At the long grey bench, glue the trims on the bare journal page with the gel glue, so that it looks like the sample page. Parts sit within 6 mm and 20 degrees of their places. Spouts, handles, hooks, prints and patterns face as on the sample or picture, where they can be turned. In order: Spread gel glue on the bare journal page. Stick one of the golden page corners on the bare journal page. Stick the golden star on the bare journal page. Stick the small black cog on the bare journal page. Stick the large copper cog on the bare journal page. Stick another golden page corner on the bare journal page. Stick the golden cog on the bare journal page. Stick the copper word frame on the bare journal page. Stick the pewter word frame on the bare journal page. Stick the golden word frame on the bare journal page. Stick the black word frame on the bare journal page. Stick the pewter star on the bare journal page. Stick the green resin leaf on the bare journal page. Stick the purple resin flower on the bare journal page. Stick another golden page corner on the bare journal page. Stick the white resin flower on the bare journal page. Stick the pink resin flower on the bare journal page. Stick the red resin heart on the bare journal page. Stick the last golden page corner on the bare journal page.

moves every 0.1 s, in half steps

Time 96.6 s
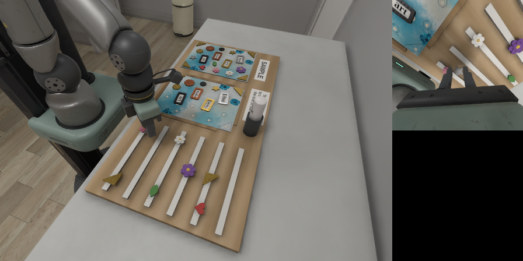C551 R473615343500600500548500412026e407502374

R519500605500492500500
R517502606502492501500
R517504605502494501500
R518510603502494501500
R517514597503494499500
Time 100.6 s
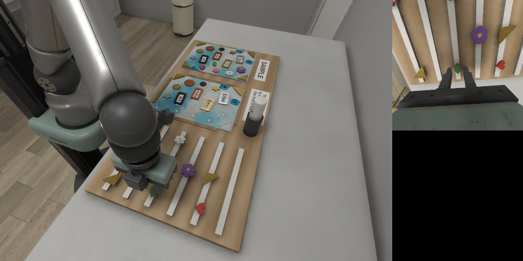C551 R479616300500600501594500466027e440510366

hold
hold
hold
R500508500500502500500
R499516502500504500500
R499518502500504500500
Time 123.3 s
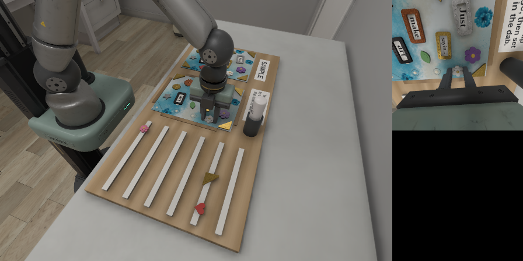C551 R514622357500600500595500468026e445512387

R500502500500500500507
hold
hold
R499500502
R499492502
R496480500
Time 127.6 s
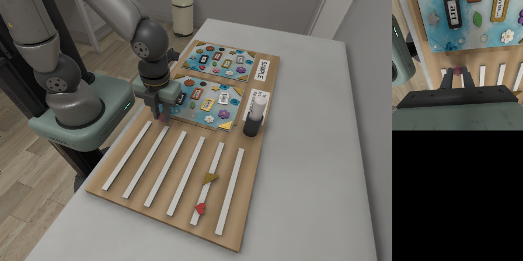C551 R482615353500600499594500465023e411502376

R582504536
R582510536e577514538
R577514534
R555512525
R531508513
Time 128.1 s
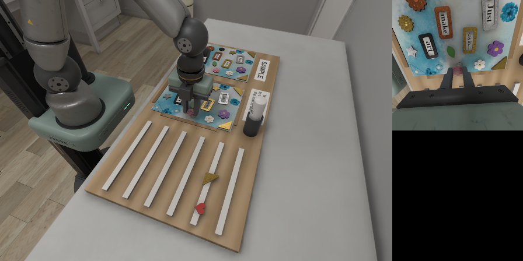C551 R501618361500600500594500465023e431506385

R514504507
hold
hold
hold
hold
R500508500500502500500
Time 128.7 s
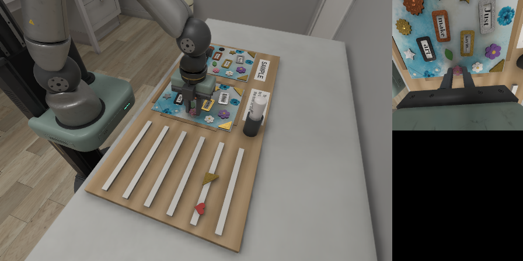C551 R502619362500600500594500465023e432507385

R499514497500504500500
R501516498
R500514500
hold
R500502500500500500510
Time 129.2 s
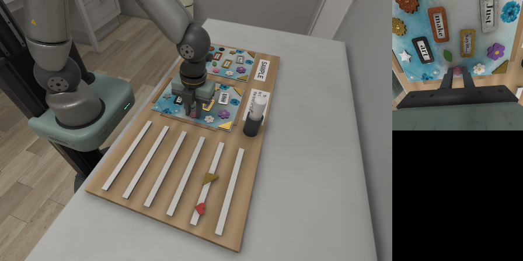C551 R502622361500600500593500464025e434507386

R500502500500500500507
R500500500
R500490500
R500480496
R503468477
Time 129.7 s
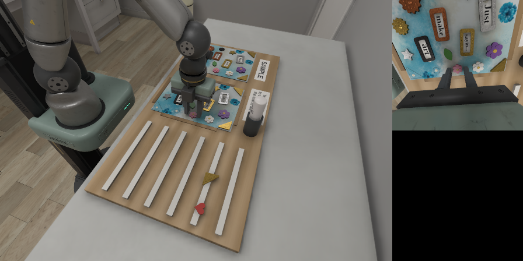C551 R502619360500600500593500464030e433507385

R504460455500498500503
R503468430502496501500
R506480411500496500500
R508492403500496500500
R507498405500496500500
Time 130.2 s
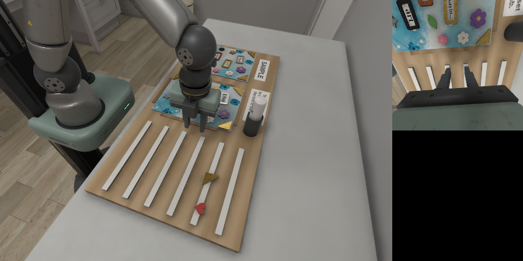C551 R503613339500600500594500467033e436508380

R507500405500494500500e543518481
R507500405500494500500
R507500405498496499500
R505502404498496499500
R507502405500494500500
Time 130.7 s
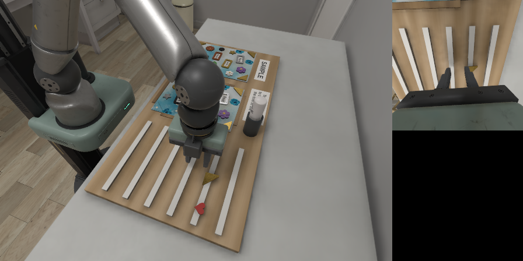C551 R505613312500600500596500472033e447513372

R507506405500494500500
R506512407
R505518413498496499500e540534455
R505516436
R503510463500498500500
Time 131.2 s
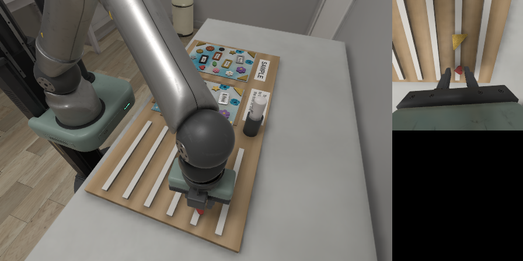C551 R506616291500600500597500475033e458522359

R501504485
R500502496
R500498500
hold
R500500500
R500508500500498500500
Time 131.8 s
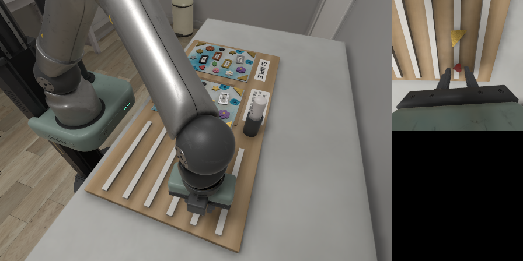C551 R506617289500600500597500476033e458523358

R497516501500496500500
R497518501500496500500
R499516502
hold
R500504500
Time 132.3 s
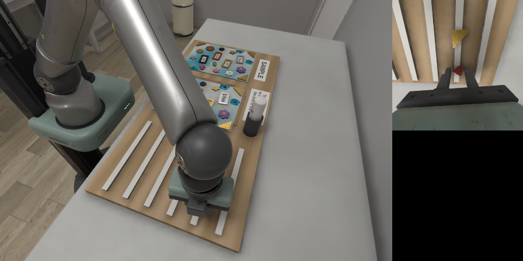C551 R506620290500600501598500478033e459523357

R500500500498500499485
R500500500
hold
hold
R500500500502500501493
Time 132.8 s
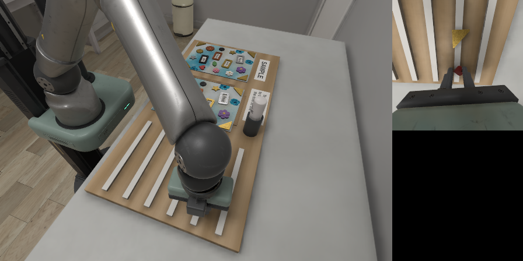C551 R506621290500600500598500478022e459523357

R500494500502500501504
R500486504500500500500
R495478524
R489474548500502500500
R482482573500504500500
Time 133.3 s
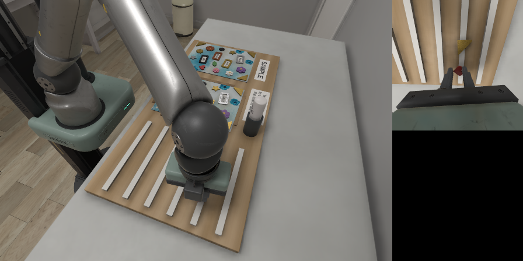C551 R504616297500600500597500477022e455520361

R478492594500504500500e456462557
R476498602500504500500
R476500602501506503500
R475500601502506501500
R476500602500504500500
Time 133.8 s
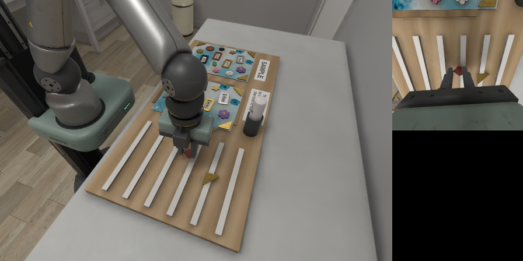C551 R498615325501600500596499472022e441510375

R476500602500504500500
R477500600502506501500
R475500601502506501500
R476504602
R477510600500504500500
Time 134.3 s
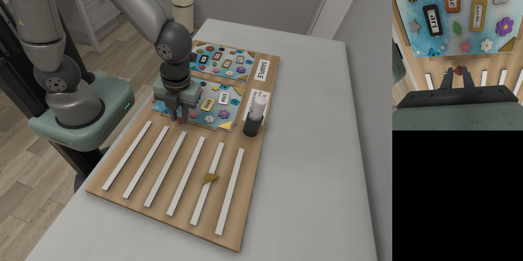C551 R491616353501600500595499468022e424504380

R479514592502506501500
R484512568502504501500
R491508540
R496504518
hold
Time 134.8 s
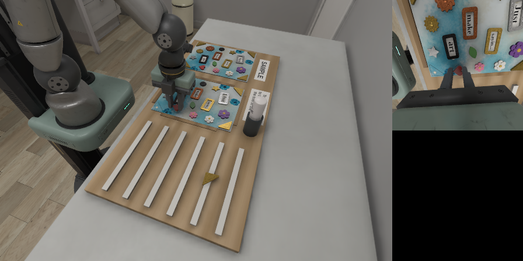C551 R488618367500600500594500466022e419503381

hold
R501508498
R501514498
R500516500
R500514500
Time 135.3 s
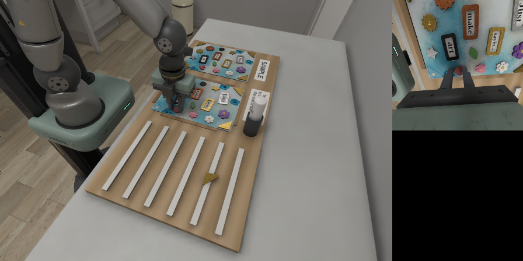C551 R488621366500600500594500466022e421503381

hold
R500504500500500500510
R500502500500500500507
hold
R500500500
hold
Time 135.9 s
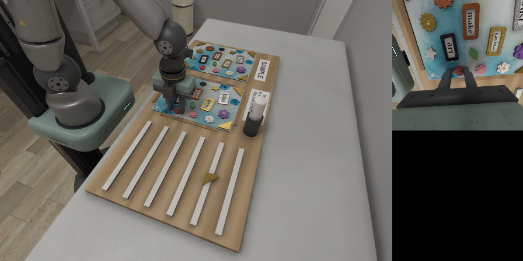C551 R488622366500600500594500466029e422504382

R500492500
R502482496500502500500
R508474479500508500500
R517470457500514500506
R528476434500522500500
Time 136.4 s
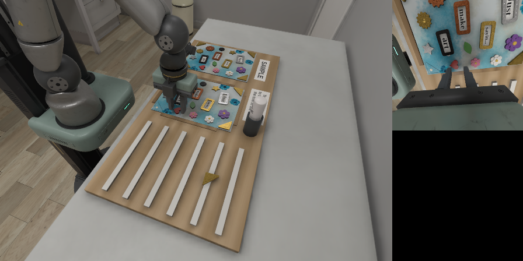C551 R490617362500600500592500461031e421503380

R535488417500528500500e547512508
R537498411500530500500
R537500411498530499500
R538500409498530499500
R537500411500530500500
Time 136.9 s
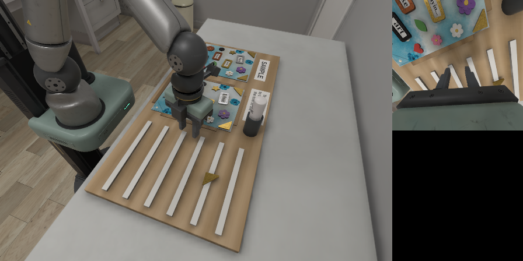C551 R500615338500600500577500437035e437508380

R537500411500530500500
R537502411500530500500
R536504413500530500500
R534506418498528499500
R525506441498520499500
